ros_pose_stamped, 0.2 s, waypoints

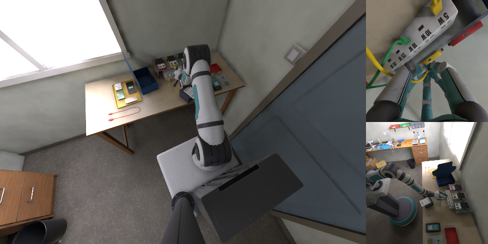R 824 -195 960, 94 -17 -30, 29 -11 95, 4, tips 0 -11 146, 11 -4 146, 6 8 145, -6 8 145, -11 -4 146. Base. Camera 1 157 1692, 41 -21 -89, -44 -90 0
pose: {position: {x: 0.8237, y: -0.1949, z: 0.9604}, orientation: {x: 0.633, y: 0.500, z: 0.391, w: 0.443}}
gripper: {position: 0.0041}
thumb: {thumb_x: 0.0000, thumb_y: -0.0105, thumb_z: 0.1456}
index: {index_x: 0.0112, index_y: -0.0038, index_z: 0.1462}
middle: {middle_x: 0.0062, middle_y: 0.0077, middle_z: 0.1450}
ring: {ring_x: -0.0058, ring_y: 0.0077, ring_z: 0.1452}
little: {little_x: -0.0107, little_y: -0.0041, little_z: 0.1464}
base: {forward: 0.0000, left: 0.0000, turn_left: 0.000}

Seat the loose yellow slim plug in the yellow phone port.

pose: {position: {x: 0.8383, y: -0.1972, z: 0.9547}, orientation: {x: 0.614, y: 0.500, z: 0.411, w: 0.452}}
gripper: {position: 0.0195}
thumb: {thumb_x: 0.0000, thumb_y: 0.0157, thumb_z: 0.1255}
index: {index_x: -0.0288, index_y: 0.0042, index_z: 0.1092}
middle: {middle_x: -0.0038, middle_y: -0.0173, middle_z: 0.1250}
ring: {ring_x: 0.0042, ring_y: -0.0172, ring_z: 0.1262}
little: {little_x: 0.0302, little_y: 0.0029, little_z: 0.1075}
base: {forward: -0.0001, left: 0.0002, turn_left: 0.000}
